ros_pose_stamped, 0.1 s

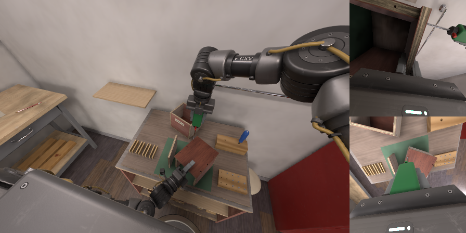R 552 47 351, 1 1 -100, 2 -100 0, 42. L 417 24 161, 87 -49 1, -1 0 100, 11. Base. Camera 126 25 805, 66 21 -73, 30 -95 0
right_pose: {position: {x: 0.5518, y: 0.0467, z: 0.3513}, orientation: {x: -1.000, y: -0.008, z: -0.005, w: 0.002}}
right_gripper: {position: 0.0418}
left_pose: {position: {x: 0.4169, y: 0.0237, z: 0.1607}, orientation: {x: 0.608, y: 0.357, z: 0.359, w: 0.611}}
left_gripper: {position: 0.0108}
base: {forward: 0.0000, left: 0.0000, turn_left: 0.000}

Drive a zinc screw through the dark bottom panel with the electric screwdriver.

right_pose: {position: {x: 0.5526, y: 0.0449, z: 0.3442}, orientation: {x: -1.000, y: -0.008, z: -0.004, w: 0.002}}
right_gripper: {position: 0.0317}
left_pose: {position: {x: 0.4167, y: 0.0240, z: 0.1592}, orientation: {x: 0.608, y: 0.356, z: 0.360, w: 0.612}}
left_gripper: {position: 0.0000}
base: {forward: -0.0002, left: 0.0000, turn_left: 0.000}
